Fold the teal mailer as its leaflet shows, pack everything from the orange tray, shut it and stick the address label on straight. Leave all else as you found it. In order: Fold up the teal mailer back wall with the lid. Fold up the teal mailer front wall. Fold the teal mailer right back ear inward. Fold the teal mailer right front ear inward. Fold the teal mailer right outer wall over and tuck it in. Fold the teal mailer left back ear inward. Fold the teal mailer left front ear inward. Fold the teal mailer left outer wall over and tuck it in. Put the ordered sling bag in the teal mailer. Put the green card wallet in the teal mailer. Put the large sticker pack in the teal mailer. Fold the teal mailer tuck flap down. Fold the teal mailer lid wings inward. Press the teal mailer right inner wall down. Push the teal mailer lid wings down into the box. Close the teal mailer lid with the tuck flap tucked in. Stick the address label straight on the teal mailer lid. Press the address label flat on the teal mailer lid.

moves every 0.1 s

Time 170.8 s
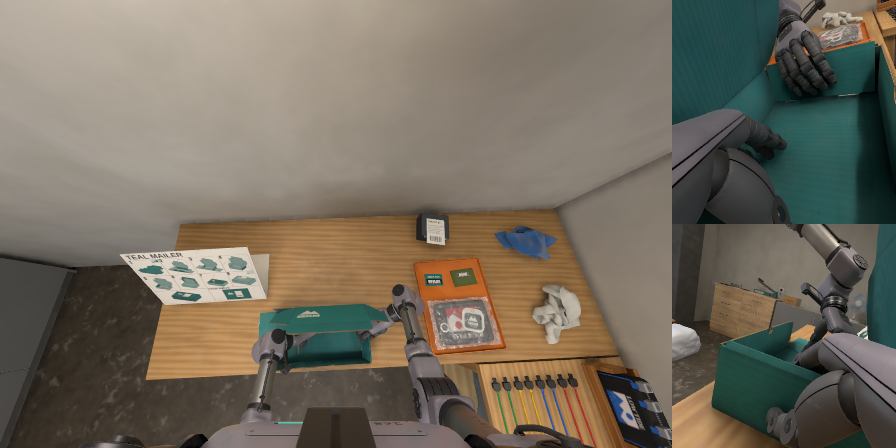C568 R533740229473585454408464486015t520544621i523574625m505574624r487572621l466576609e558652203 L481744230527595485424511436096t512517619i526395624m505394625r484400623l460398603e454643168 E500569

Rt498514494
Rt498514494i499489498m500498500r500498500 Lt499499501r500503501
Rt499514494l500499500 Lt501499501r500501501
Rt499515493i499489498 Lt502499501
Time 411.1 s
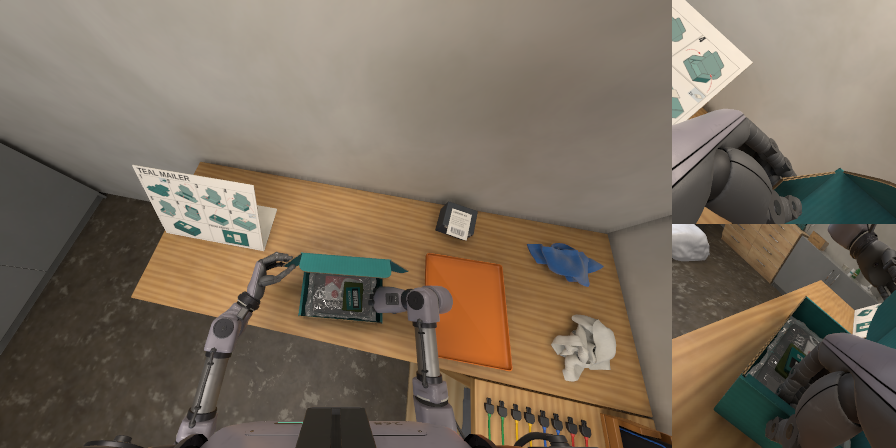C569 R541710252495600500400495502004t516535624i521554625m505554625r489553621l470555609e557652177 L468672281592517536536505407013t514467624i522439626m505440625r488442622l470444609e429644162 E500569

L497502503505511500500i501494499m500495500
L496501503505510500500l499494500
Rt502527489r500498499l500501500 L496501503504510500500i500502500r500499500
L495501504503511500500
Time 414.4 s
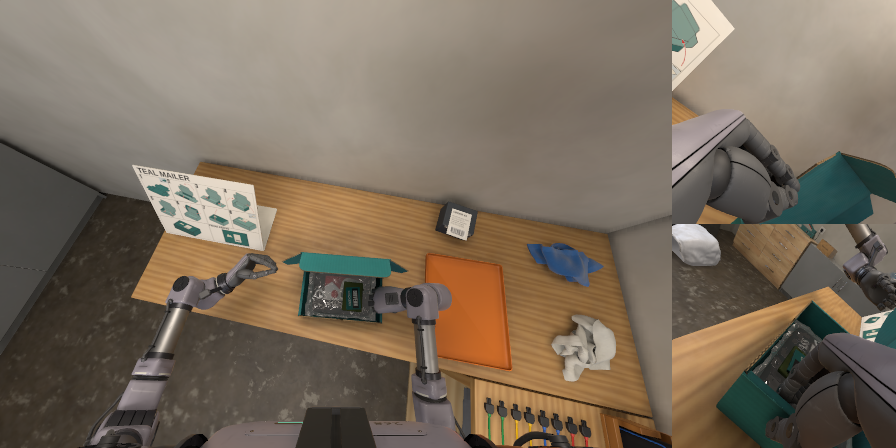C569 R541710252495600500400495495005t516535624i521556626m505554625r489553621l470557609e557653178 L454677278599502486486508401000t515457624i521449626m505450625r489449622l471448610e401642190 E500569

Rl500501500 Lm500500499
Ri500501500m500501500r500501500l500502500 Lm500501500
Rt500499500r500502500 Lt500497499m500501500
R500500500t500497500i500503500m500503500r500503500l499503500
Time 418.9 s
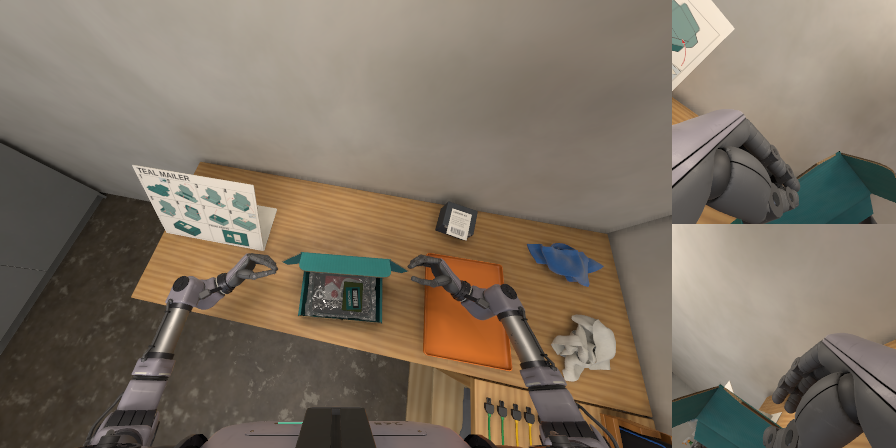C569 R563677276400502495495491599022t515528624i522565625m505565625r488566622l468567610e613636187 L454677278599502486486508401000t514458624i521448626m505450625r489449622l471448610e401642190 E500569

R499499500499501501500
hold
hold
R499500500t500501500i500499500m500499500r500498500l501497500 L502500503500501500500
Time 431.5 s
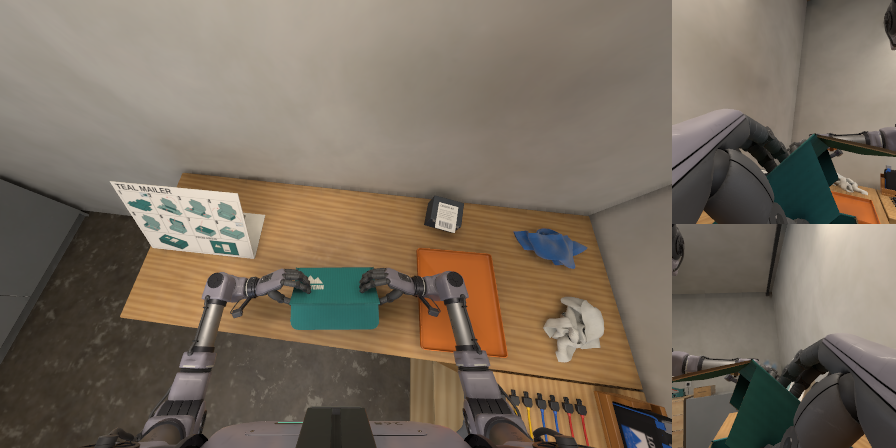C569 R529680263415539464447436556056t515511625i524582625m505582625r486582622l465582609e585646196 L476681263585539465447564444051t515486625i524419626m505420625r487425621l466424609e420646195 E500569

R500502497501500500500 L499502497501500501500t500500499i500502500m500501500r500499500
R500505490504500500500t500502499 L496504491503500501500
R501507486506500500500t500502499 L495507487505500500500
R502508488508500500500 L495508488507500500500t500499501i500502500m500501500
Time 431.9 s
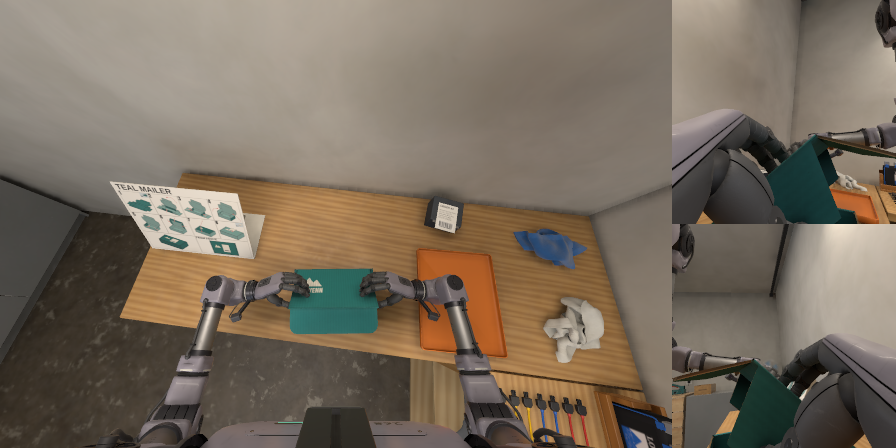C569 R529682260415541466447434552055t514512625i524583625m505582625r486582622l465582609e585646193 L475682260585541467447566447054t514488624i524418626m505420626r487423621l466424609e419645193 E500569

R503508494508500499500 L496508493507501501500
R503506497506498497500i500498500 L496506496507502503500t501499500
R503503498504496494500 L495504498505504506500i500502500
R503500500503494491500 L495502499503506509500
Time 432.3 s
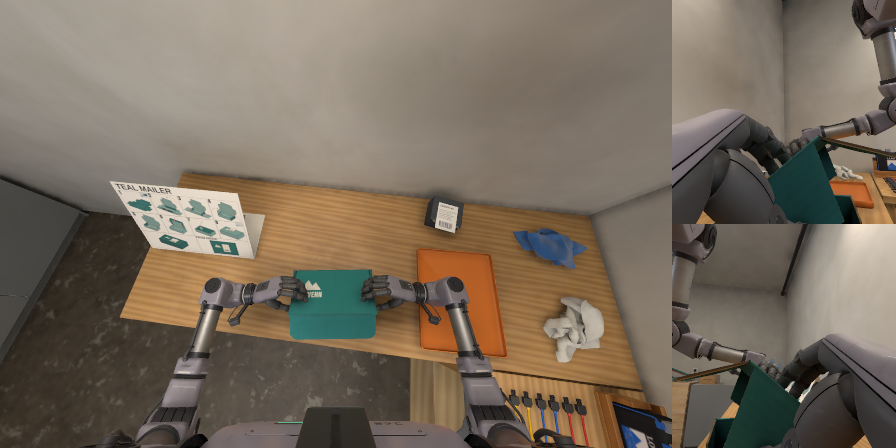C569 R530685258418548468442432544055t515512624i524583625m505582625r486582622l465582609e586645193 L473685257582548469442568455056t515489624i524418626m505419626r487423621l466424609e418645192 E500569

R503499501502492488500 L496500500503508512500m500501499
R502498502502491487500 L498498501502509513500
R501497502501492487500t500499500 L499497502501508513500
R501496502501492486500 L500497502501508514500
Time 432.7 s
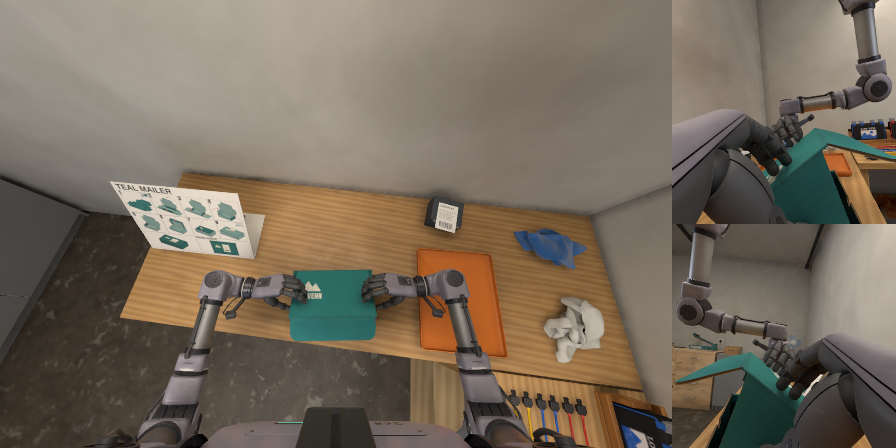C569 R532685258433563461426443535054t515513624i524582625m505582625r486582622l465582609e584646195 L472685258567563461426557465055t515488624i524418626m505418625r487423621l466424609e419645194 E500569

R500496501502492486500 L499497501501508514500
R500496502502492487500 L499497501502508514500t499500500i500501499m500499500r500494500l499494500
R500497501501493488500i500501500 L500497501502508512500
R500498501501494490500 L500498501501506510500l499495500
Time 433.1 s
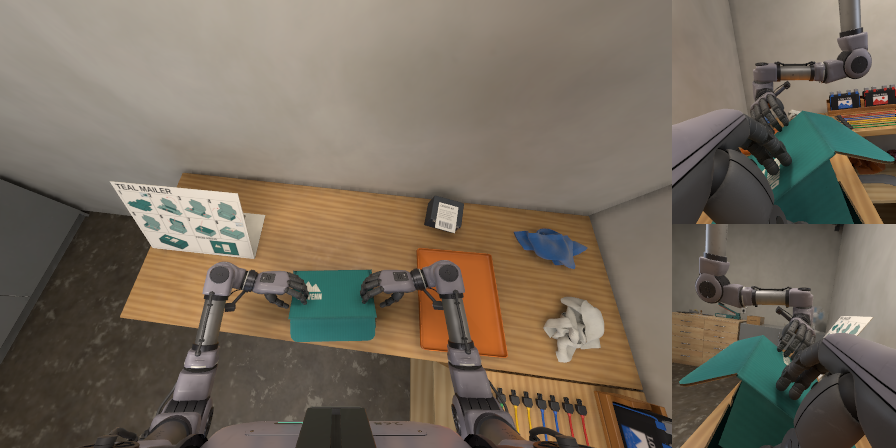C569 R533684259452576456412458524054t515512624i524581625m505582625r486582622l465582609e579648197 L471684258548576456412542476055t515488624i524418625m505417625r486419621l465420610e424647197 E500569

R500498501501496494500 L500499501500504506500i500501500m500501500r500499500
R499499500500498497500 L500500500500502503500
hold
Lm500502500
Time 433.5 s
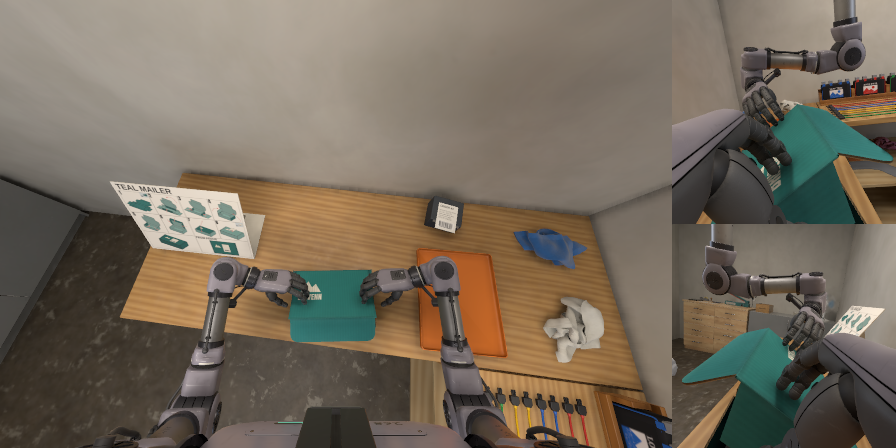C569 R533683259458579454409464521055t515512624i524582625m505582625r486582622l465582609e576649199 L470684258542579455409536479056t514488624i524418625m505417625r486418621l465418610e427648198 E500569

hold
R500496501
R499488504501502501500 Li500502501m500503501
R497480504502505503500
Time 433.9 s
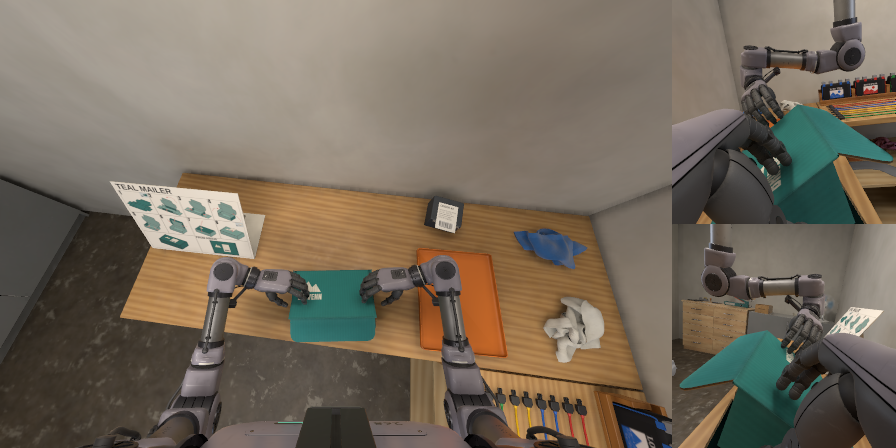C569 R533681260457579455410463521055t515512624i524582625m505582625r486582622l465582609e577649199 L470684259542579455409537479055t514488624i524418625m505417625r486418621l465418610e427648198 E500569

R494475500503510505500 Lm500503500
R491474496504514507500
R489476493504515508500i500499500
R488479491505516508500
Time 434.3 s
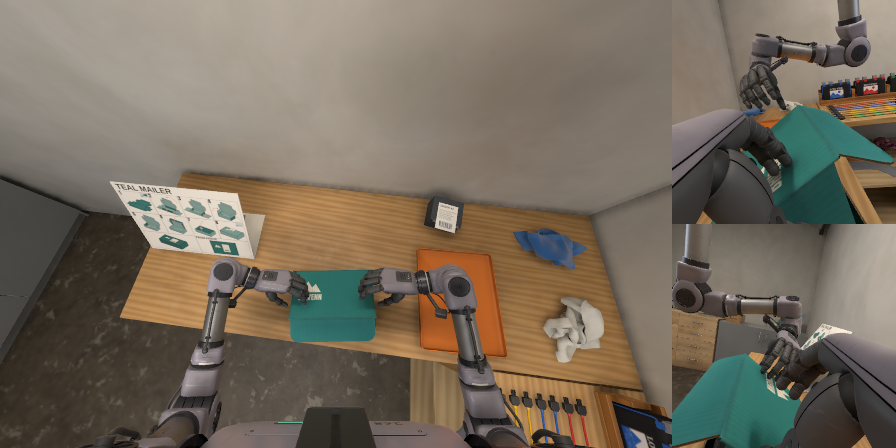C569 R529670260444576469418454535055t515512624i524582625m505582625r486582622l465582609e584645189 L470684259542579455409537479054t514488624i524419626m505418626r486418621l465418610e427648198 E500569

R488484489505516508500 L500500499
R487487487504517508500 Li500500499
R487491486504517508500
R487495485504516508500
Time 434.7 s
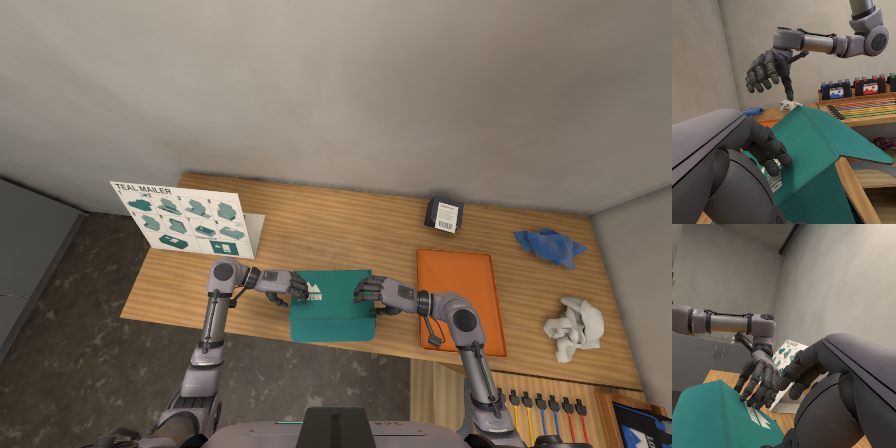C569 R523664255430571490435443550054t515512624i524581625m505582625r486582622l465582609e586638171 L470684258542579455409537479054t514488624i524419625m505419625r486418621l465418610e427648198 E500569

R487498484504516508500 Li500499500
R487500483504516508500 Lm500501499
R488502482504516507500
R489505482503516507500
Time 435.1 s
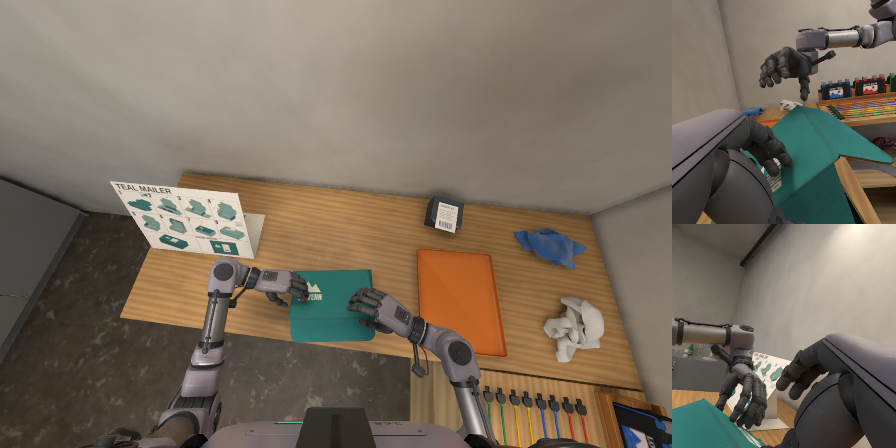C569 R517663249423562512455433559054t515512624i524581625m505582625r486582622l465582609e577630154 L470684258542579455409537479054t514488624i524418625m505419625r486418621l465418610e427648198 E500569

R490507481503516508500
R491508481503516508500
R493508482502514506500 Lm500500501
R494510487502511505500 L501497503500499500500
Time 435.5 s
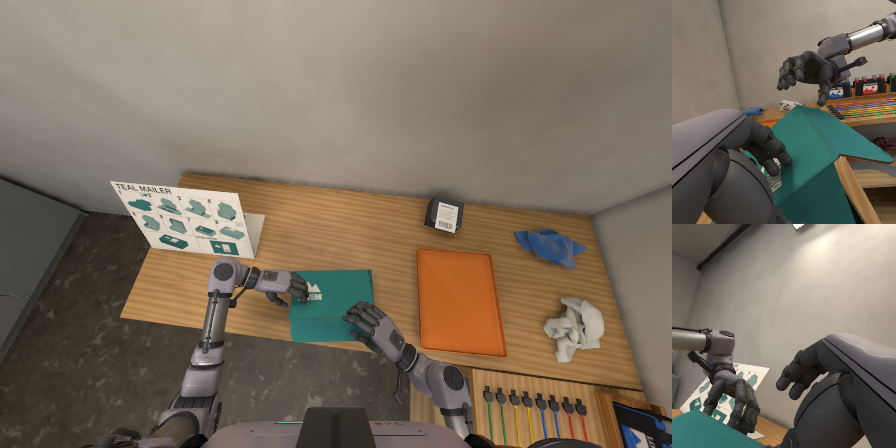C569 R513666242422553533478427565054t515512624i524581625m505582625r486582622l465582609e568621142 L470684258542579455409537479054t514488624i524418625m505419625r486418621l465418610e427648198 E500569

R497514497501506503500 L502488508499498499500m500499501
R500513504 L506484519497496498500
R500507504 L513488533494493496500
L520497542492491494500
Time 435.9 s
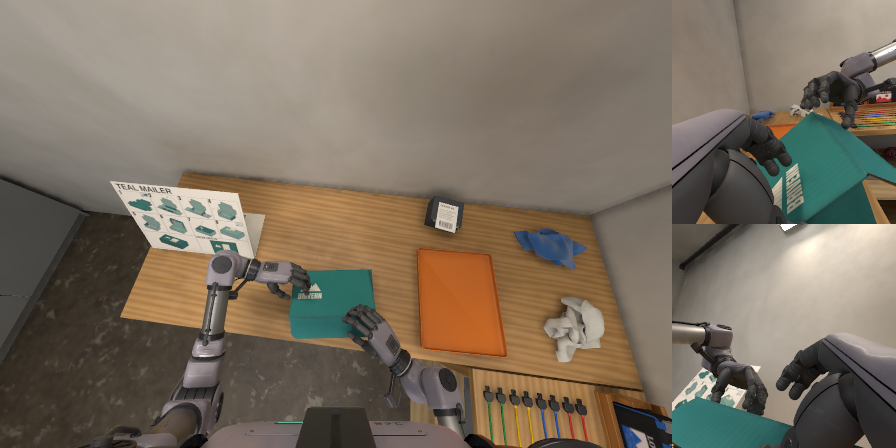C569 R512671241422550537483426565054t516512624i524581625m505582625r486582622l465582609e566622143 L474678267548575454412538471055t514488624i524418625m505418626r486418621l465418610e428649204 E500569

Rt499499500 L524507544492490494500
L528517543492490494500
L529524539492491493500
L531528535492492493500
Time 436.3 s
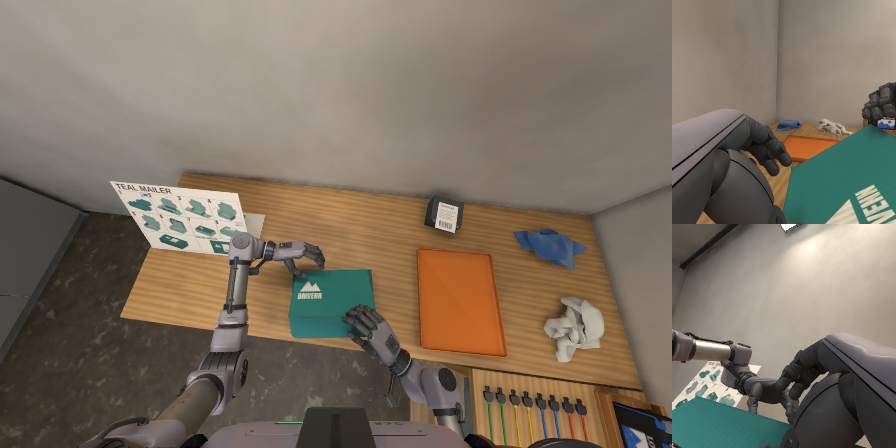C569 R512671241422551537483426565054t516512624i524581625m505582625r486582622l465582609e565622143 L486684285561563452422542454055t514488624i524418625m505418626r486418621l465418610e439650220 E500569

L532529530493492493500t501500500
L535531525492492493500
Rt499499500 L536531516492492492500
L530525506493493493500
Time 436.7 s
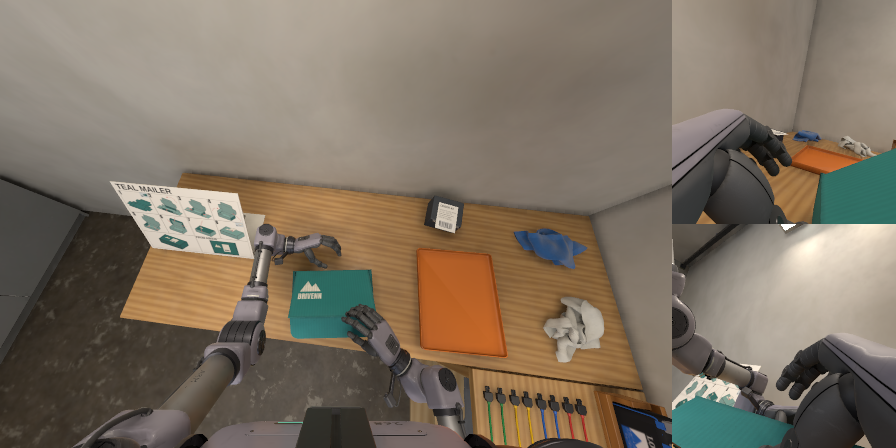C569 R512671242422551537483426565055t516512624i524581625m505582625r486582622l465582609e565622143 L501696295573548452433544441055t515488624i524418625m505418626r486418621l465418610e448646236 E500569

L517514494496496497500
Rt498499500 L506505490499498499500
L502503493
hold
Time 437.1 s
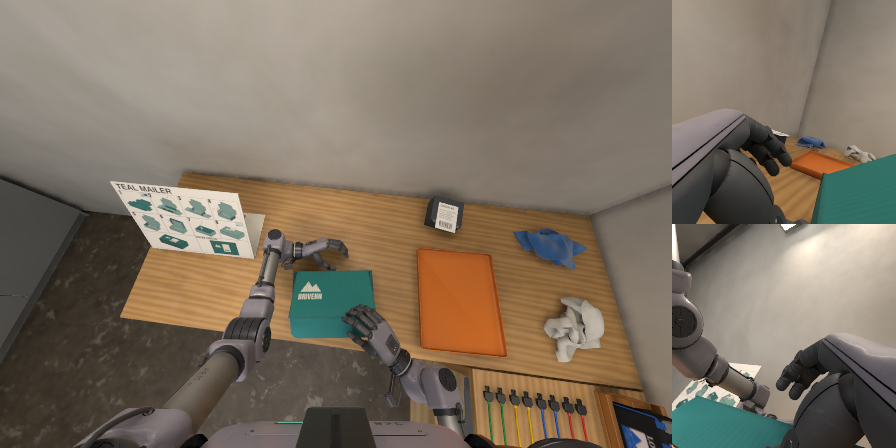C569 R512671241422551537483426565056t515511624i524581625m505582625r486582622l465582609e566622143 L506700293577544454437544437052t515486624i524418625m505418626r486418621l465418610e451646236 E500569

Lt501503501
hold
R500503501499500500500 Lt501504501
R500508503497500499500 L499500498
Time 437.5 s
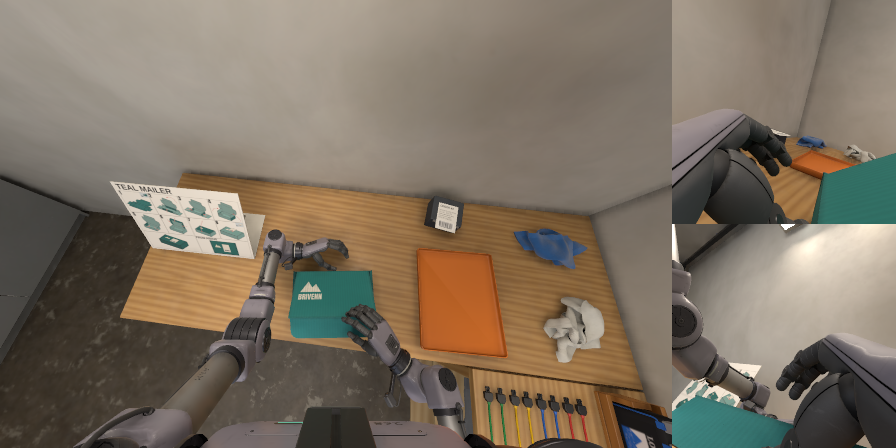C569 R512671242422551537483426566055t515511624i524581625m505582625r486582622l465582609e565622143 L506700293577544454437544437052t515486625i524418625m505418626r486418621l465418610e451646236 E500569

R499512505494500498500 Lt501505500
R499514506493499498500 L498501498t501505500
R499515507494500498500
R500518508495500498500 Lt501506500
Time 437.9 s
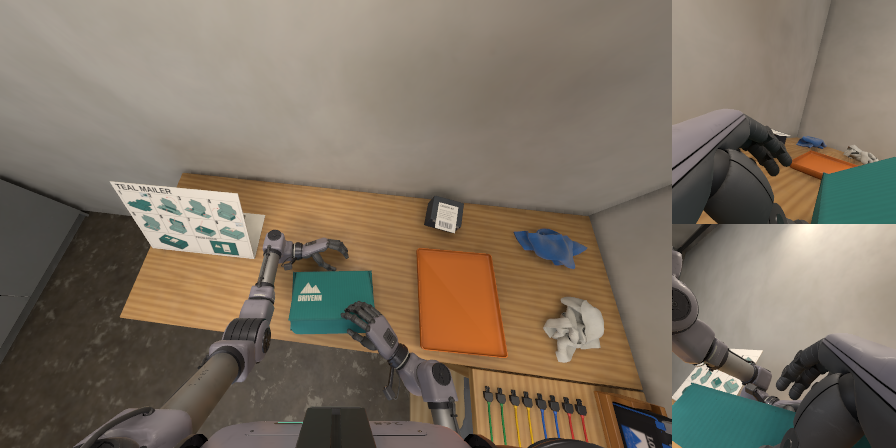C569 R512677244423556531481433572055t516512624i524581625m505582625r486582622l465582609e561624145 L506700293577544454437544437053t514486625i524418625m505418626r486418621l465418610e451646236 E500569

R499520508495500498500
R499522507496500499500 Lt502506500
R499521505497500499500 Lt502507500
R500521503498500499500t496502500
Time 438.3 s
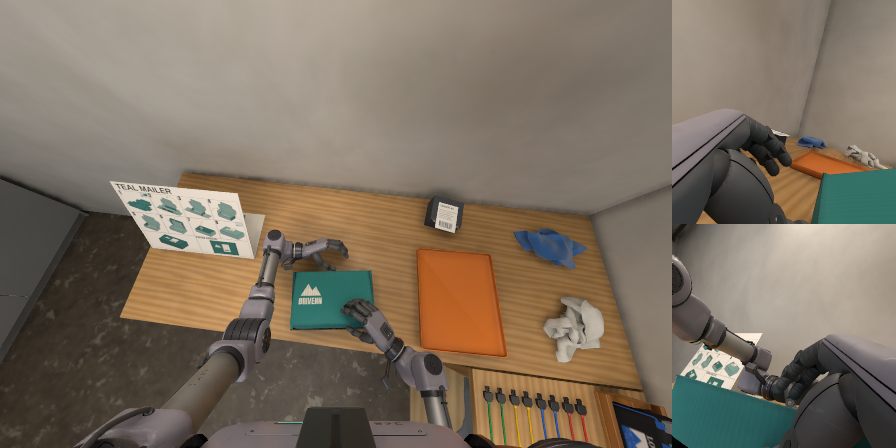C569 R512686246424559527479439576057t517509624i524581625m505582625r486582622l465582609e559629149 L506700293577544454437544437053t514487624i524418625m505418626r486418621l465418610e451646236 E500569

R500517502497500499500
R500513501496500498500t496504500 Lt502507500
R499509502496500498500t495505500
Rt496502500r500499500l500499500 Lt502508499
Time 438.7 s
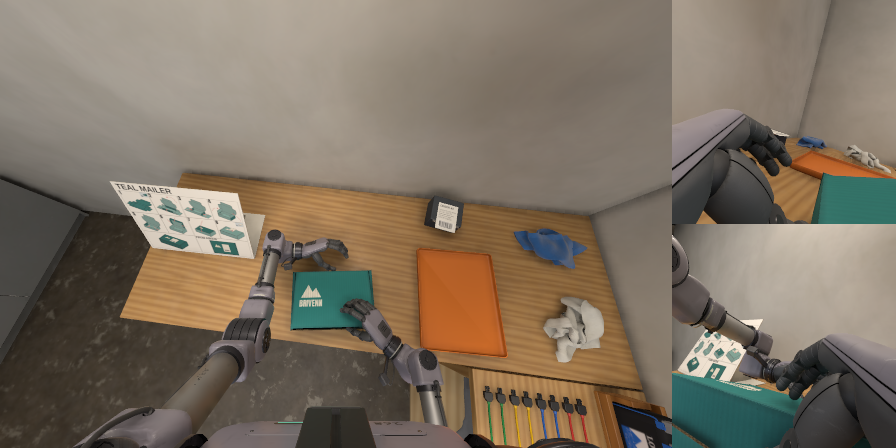C569 R512692246425562523478444580058t516509625i524581625m505582625r486582622l464583609e558630151 L506700293577544454437545437053t514487624i524418625m505418626r486418621l465418610e451646236 E500569

Rt499507500i500497500m500499500l500499500
Rt500513499i500494500m500497500 Lt503508500
R500500501t500520498i499492499m500496499r500498500l500498500
R500500500499500500500t500518498
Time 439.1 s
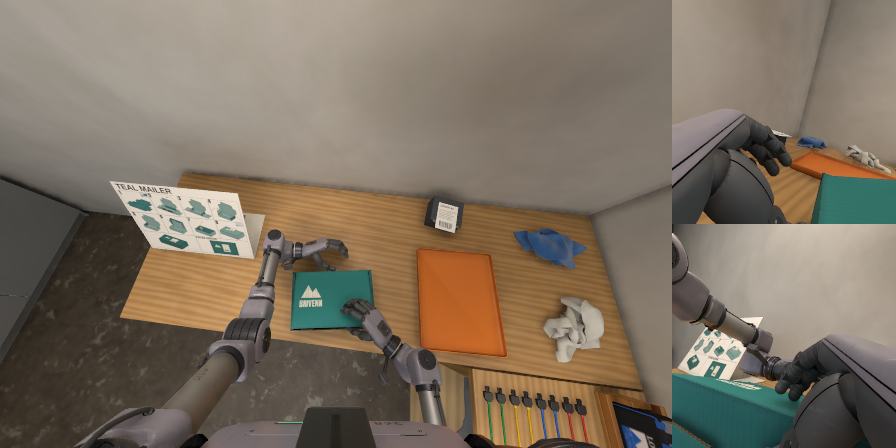C569 R512692246426563523478444580052t516511624i523576625m505579625r486583622l464583609e557630151 L506700294577544454437545437054t514488624i524418625m505418626r486418621l465418610e451646236 E500569

R500501499497500499500t500513499i500497500m500497500r500498500
R499502498495499499500t500508500i500501501m500499501r500499500 L499501498
R499503497493499499500t500505500i500503501m500500501r500499500
R499503496492499499500t500504500i500503500r500499500
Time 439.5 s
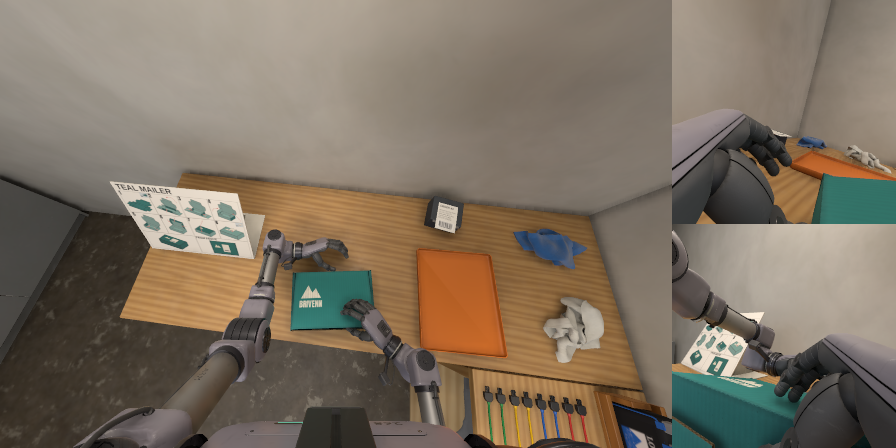C569 R512692245427565519476449583050t516512625i523574625m505578625r486585622l464584609e555630151 L506700294577544454437545437055t515489624i524418625m505418626r486418621l465418610e451646236 E500569

R499503495492500498500t500504500i500503500m500501500r500499500l501497501
R499504494492500498500t499504500r500499500
R499505495492500499500t499504500r500499500l501497501
R500506495493500499500t500503500i500501500
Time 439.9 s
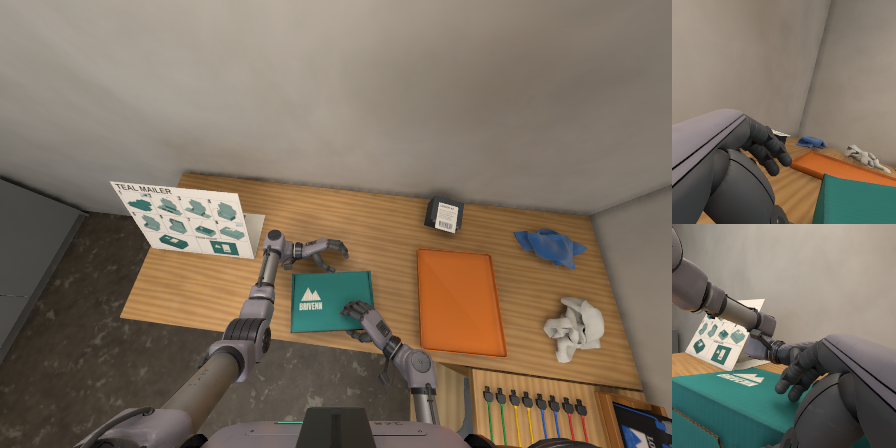C569 R512694244428569512475458587052t515511625i523577625m505579625r486586622l464586609e551629150 L506700293577544454437544437058t517491624i524418625m505418626r486418621l465418610e451646236 E500569

R500506495493500498500t500502500r500499500l501497501 Lt500503500
R499507495492500498500i500501500l501497501
R499509496493500499500l501497501 Lt499500501
R499508498495500499500i500503500m500502500l501498501 Lt499499501
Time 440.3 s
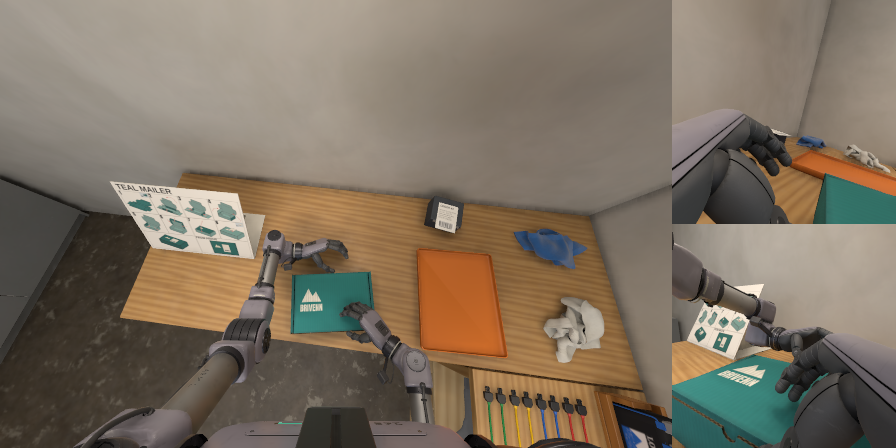C569 R512696242430571506474466590051t516513625i523578625m505579625r486585622l463588609e548629150 L505700293577544454437544437059t516493624i524418625m505418626r486418621l465418610e451646236 E500569

Lt499498500
R500503498498500500500i500499500m500499500 Lt499497500
Rl500498501
Lt500498500
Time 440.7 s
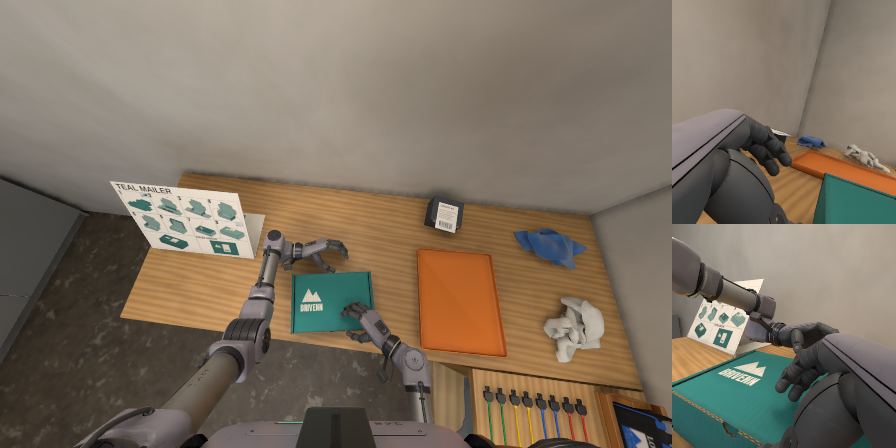C569 R512697242431572505473468591051t516513625i523578625m505579625r486585622l463589609e547629151 L505700293577544454437544436056t515490625i524418625m505418626r486418621l465418610e450646236 E500569

hold
Rl500499500
R500499498 L498497502500499500500
R501492497 L494489506500498500500
R503482496i500503500m500503500l500498501 L488479506500497500500
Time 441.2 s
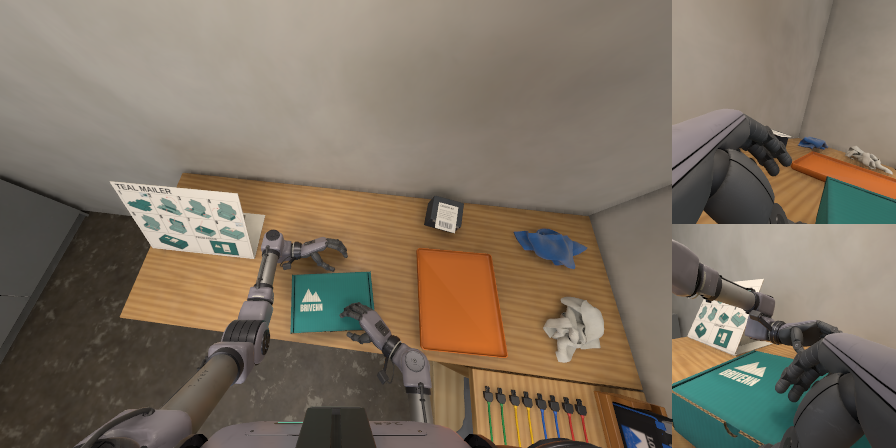C569 R512696242431572504473469591051t515513625i523578625m505579625r486585622l463588609e546628150 L504698294578544455438544436056t515489625i524418625m505418626r486418621l465418610e450647234 E500569

R504473496t500499500i500504500r500497500l501497500 L484469501
R505471495 L483466496
R504475496 L485470495
R503484498l501497500 L491480497
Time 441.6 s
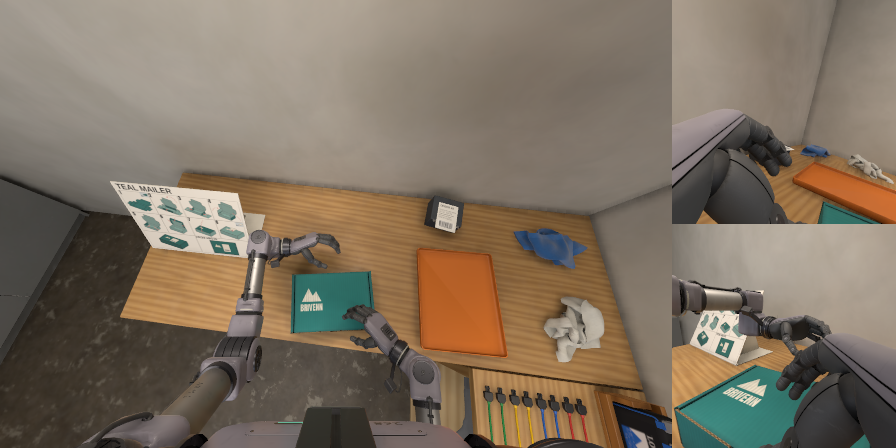C569 R514686240431572504473469591054t515512625i524582625m505582625r486582622l464585609e545623145 L498686294578545457439544435056t515489625i524418625m505418626r486418621l465418610e445649225 E500569

R501493499 L496491499
hold
hold
hold
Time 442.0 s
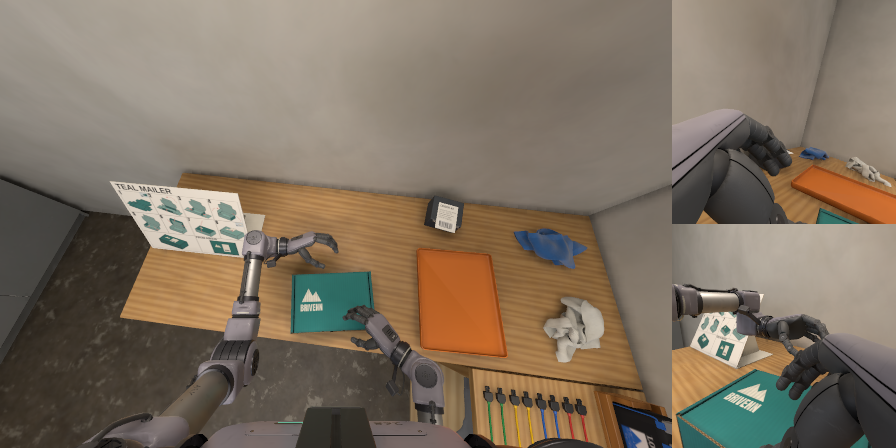C569 R515683240431572504473469591055t515512625i524582625m505582625r486582622l465582609e545622144 L496683294578544456439544435056t515489625i524418625m505418626r486418621l465418610e444650224 E500569

R503500510501501499500t500502500i500497500m500497500r500497500l501497500 L494501491501501500500t500498499i500503500m500504499r500503500l500502500
R507500521503502497500t500505500i499493500m500493500r501493500l501493500 L488502480503502501500t500494499i499507500m500507499r501507500l501505500
R511501531505503496500t500509500i499491500m500490500r501491500l502491500 L480504468505503502500t500491500i499509500m500510500r501509500l502508500
R515501540507504495500t500505500i500495500m500495500r500495500l501495500 L475504459506504502500t500490500i500505500m500504500r500505500l502509500
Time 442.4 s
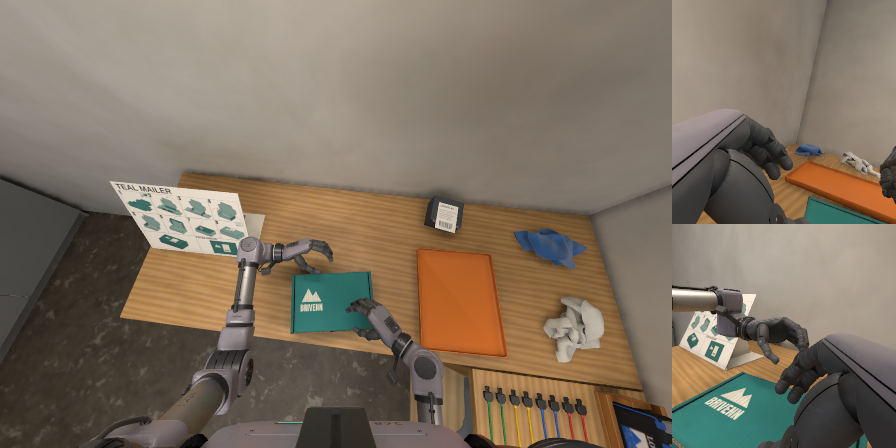C569 R517683248433574509475466591043t515517625i523575625m505575625r487575622l466575609e547627148 L491684286576547456436546438043t515483624i523425625m505425625r487424622l466423610e440650216 E500569

R517500546507505494500t500504500i500495500m500495500r500495500l501496500 L473504455506504502500t500496500i500505500m500504500r500505500l501504500
R517500549507505493500t500501499i500499500m500499500 L472504453507505502500t500497500i500504500m500503500r500504500l501503500
R517501547508505493500t500509498i500495499m500497499 L472504454507505502500t500501500i500499500m500500501
R517501548508505493500t500502500i500499500m500499500 L471505453507505502500t500492499i500503500m500501500
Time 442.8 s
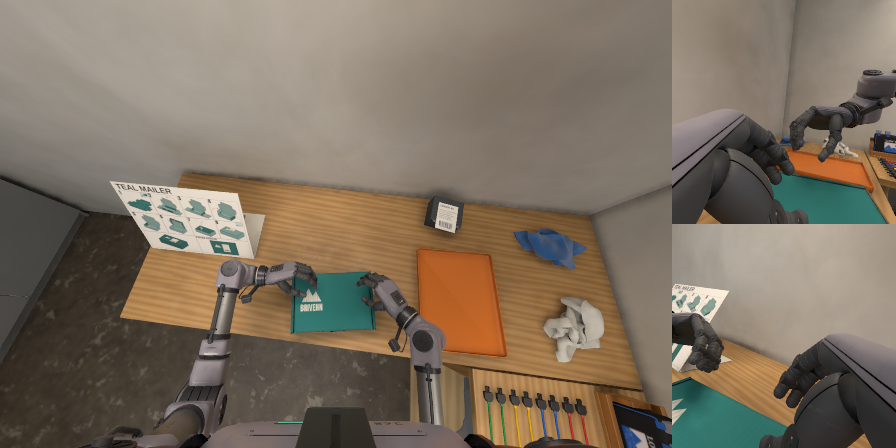C569 R525683269441578522477458588034t515522624i523571625m505571625r487571622l467571609e551637160 L479685265572555457431550448034t516478624i523429625m505429625r487430621l467429610e427648199 E500569

R517501546507505493500t500502500i500499500m500499500 L472505454506505502500t499500500i500501500m500502500
R517501549508506493500t501509498i500495499m500497499 L471505453506505502500t500499500i500501500m500502500
R517501548508506493500t500499500i500500501m500500501 L472504453506504502500t501491498i500505499m500504499
R517501547508505493500i500502501m500501501 L472504453507504502500t500499500i500501500m500501500
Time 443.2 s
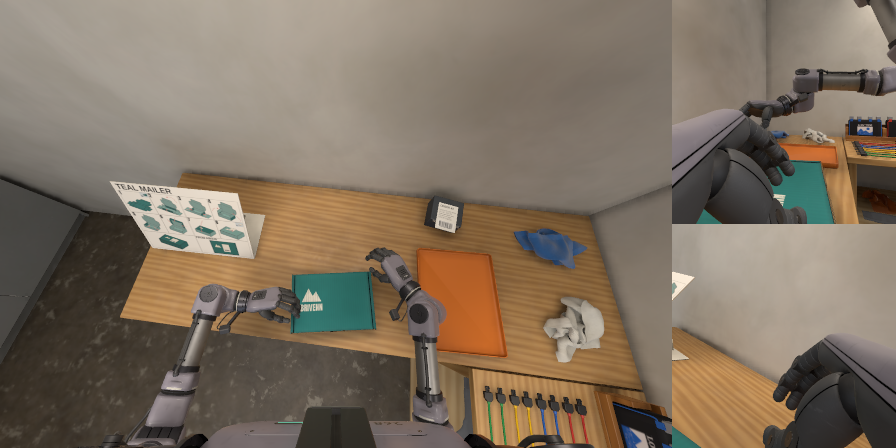C569 R533684291451580535479451585025t516529623i522567625m505569625r487571622l467571609e554645175 L467688245567562458426552457027t515474624i522431625m505431625r487430621l467429610e412640184 E500569

R517501547508505492500t499495501 L472505454507505502500t500502501m500499500
R517501548508505492500 L472505454507505502500t499505501
R517501548508505493500 L472505453506505502500i500499500
R517502546507506493500 L472504454506505502500
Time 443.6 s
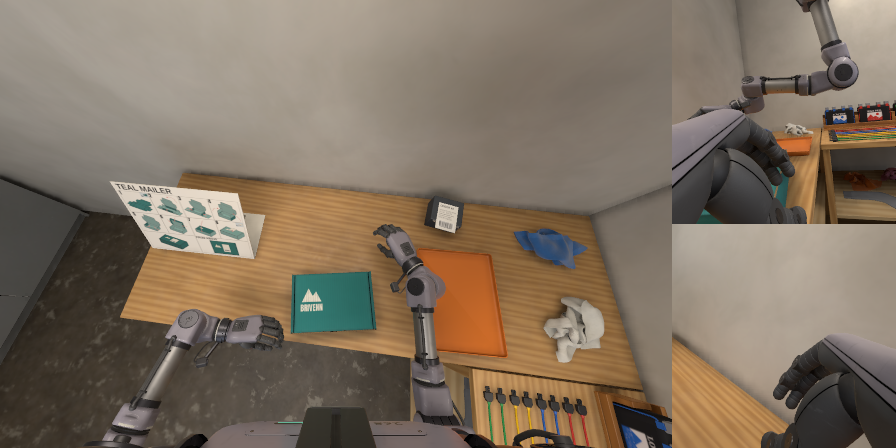C569 R541684312462580547480443580032t515524624i523571626m505570626r487571622l467571609e558650191 L454690225562568461422553468029t515475624i522431625m505431625r487430621l467429610e397626173 E500569

R517502548507506493500 L472505453507505502500
R515501547508505493500 L472505454507505502500
R516501547508505493500 L472504454506504502500
R516502544507505494500 L474504456506504502500
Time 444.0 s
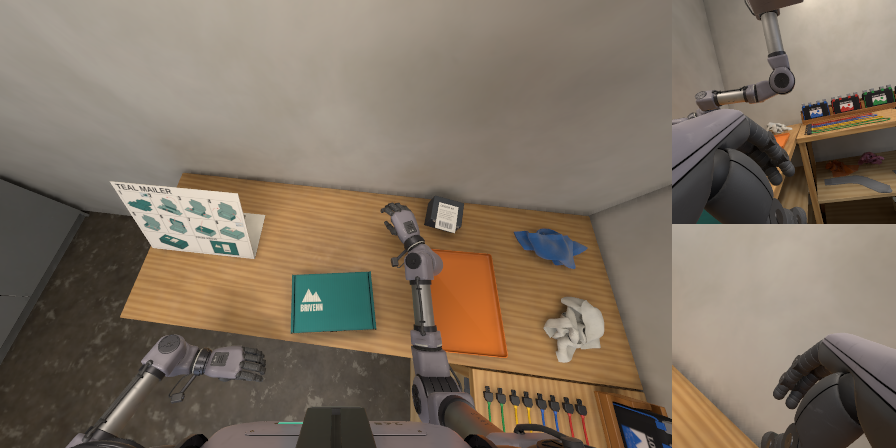C569 R549685333474577558479437575032t515524624i523571626m505570626r487571622l467571609e560651208 L442692204557574464418553479030t515476624i522431625m505430625r487430621l467429610e385610168 E500569

R513502536505504495500 L478503464505504501500
R509501525504503496500 L485502475504503501500
R505501513 L492501486
R501501503501501499500
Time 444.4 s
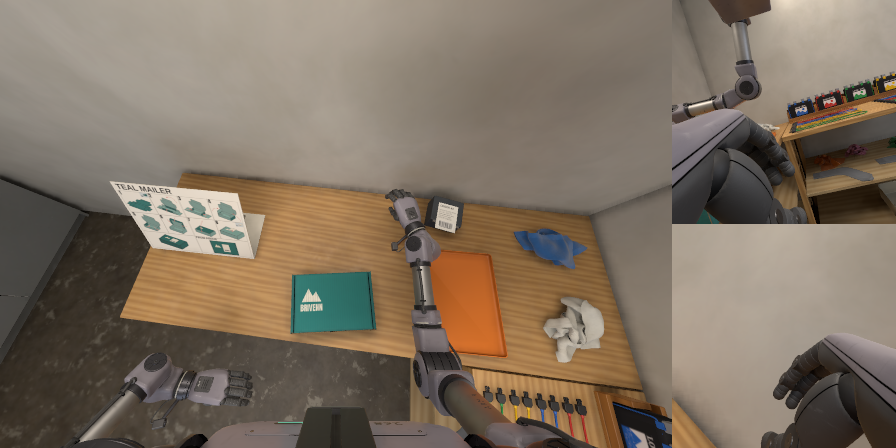C569 R553685345480574564479433571032t515524624i523571626m505570626r487571622l467571609e562650218 L435693193555577467416553486030t515476624i522431625m505430625r487430621l467429610e381602167 E500569

hold
hold
R500500500
hold
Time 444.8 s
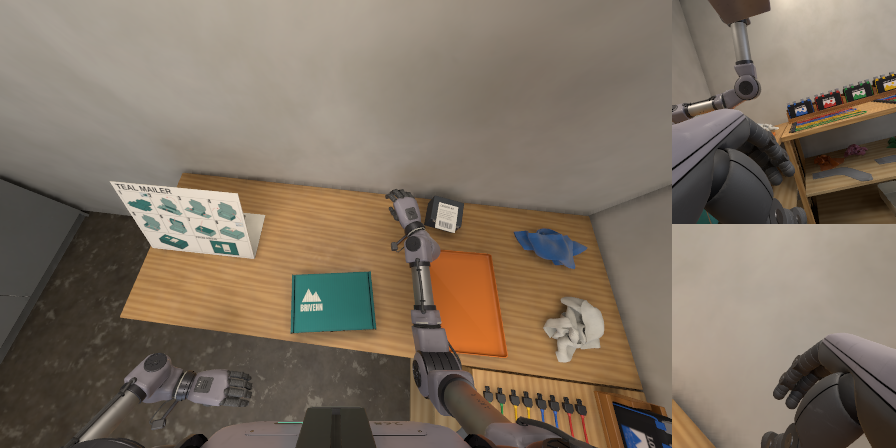C569 R553685345481574564479433571032t515524624i523571626m505570626r487571622l467571609e561651218 L435693193555577467416553486030t515476624i522431625m505430625r487430621l467429610e381602167 E500569

B500501497
B502504488
B505509475
B507515461
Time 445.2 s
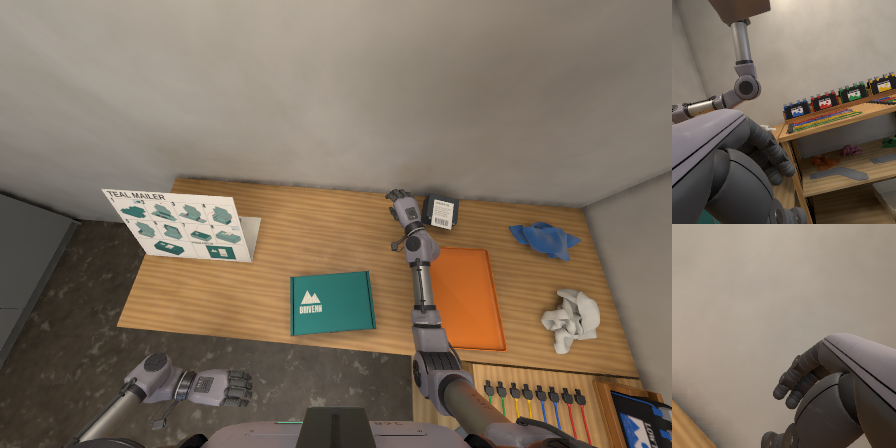C569 R553690341482574564480433572032t515524624i523571626m505570626r487571622l467571609e560656214 L433699190554577466416553486030t515476624i522431625m505430625r487430621l467429610e379608165 E500569

L499500501 B509519449
B511522439
B512524433
B513526427
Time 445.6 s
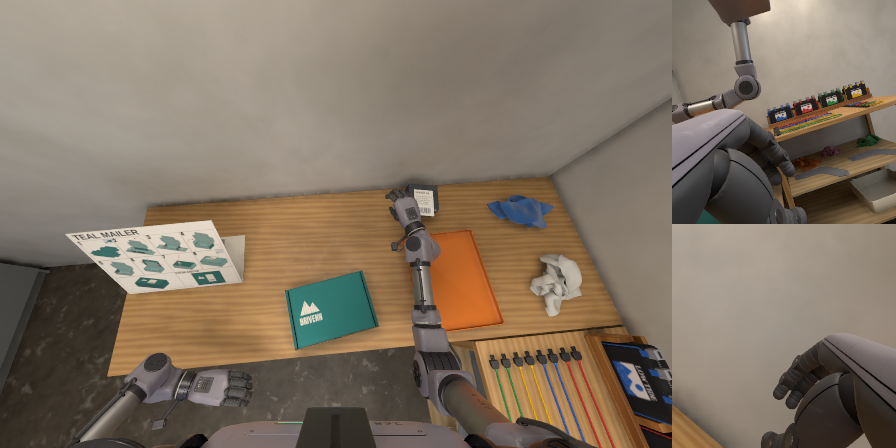C569 R554686345483574565481433572032t515524624i523571626m505570626r487571622l467571609e559652219 L431694197553577465416553488030t515476624i522431625m505430625r487430621l467429610e378604169 E500569

B514527424
B514526425
B514525427
B512523434
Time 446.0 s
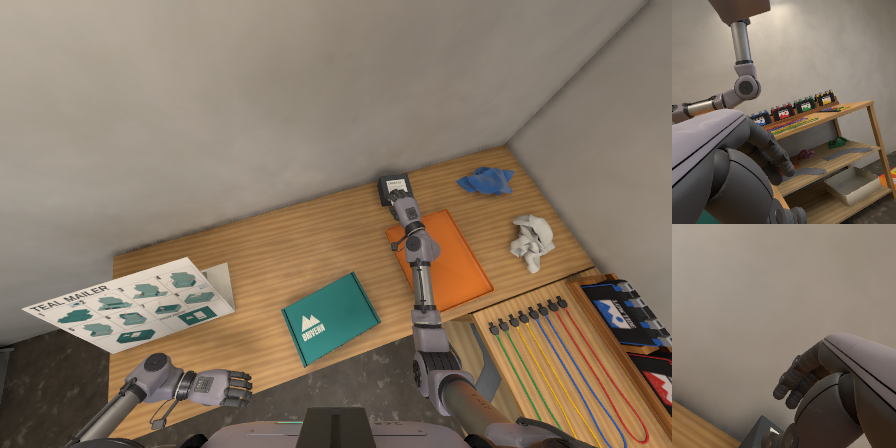C569 R560686343482574565481433572032t515524624i523571626m505570626r487571622l467571609e565652217 L437694195554577465416553488030t515476624i522431625m505430625r487430621l467429610e385604166 E500569

B511521440
B509518451
B507514462
B504509476
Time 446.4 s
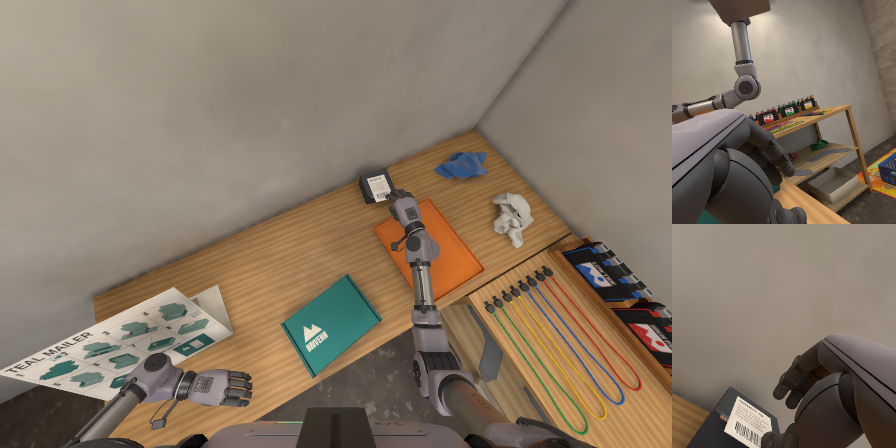C569 R552685343481574564480433571032t515524624i523571626m505570626r487571622l467571609e560651216 L433694192554577466416553486030t515476624i522431625m505430625r487430621l467429610e380603165 E500569

B502504489
hold
hold
hold
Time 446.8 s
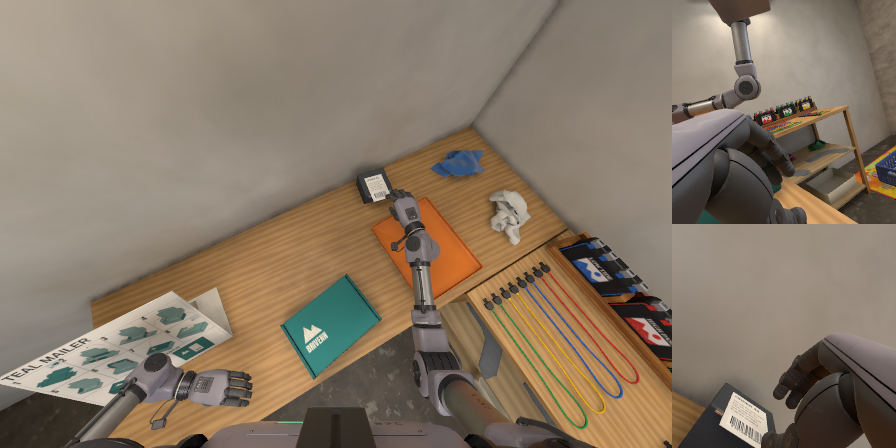C569 R551685343481574564479433571032t515524624i523571626m505570626r487571622l467571609e560651216 L434694191555577467417553485030t515476624i522431625m505430625r487430621l467429610e380603165 E500569

hold
R498500501500499500500
R496500502500498500500
hold
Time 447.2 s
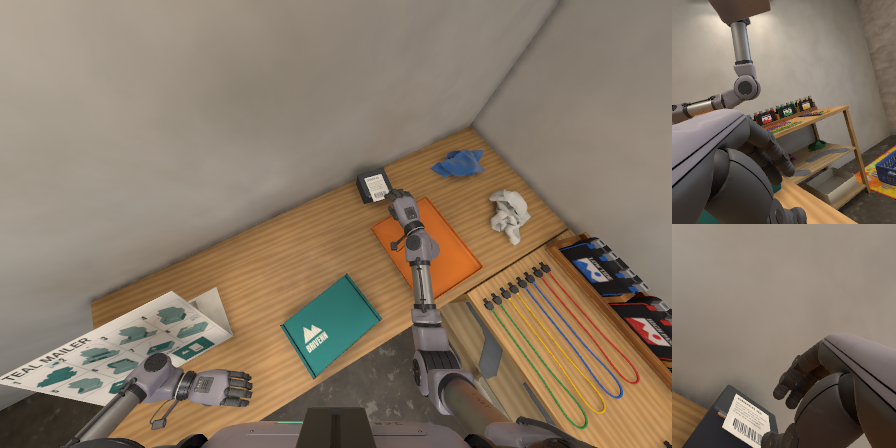C569 R550685344480574564478433571032t515524624i523571626m505570626r487571622l467571609e560651217 L434694191555577467416553485030t515476624i522431625m505430625r487430621l467429610e380603165 E500569

hold
hold
R499507501503500501500
R498514503506500501500
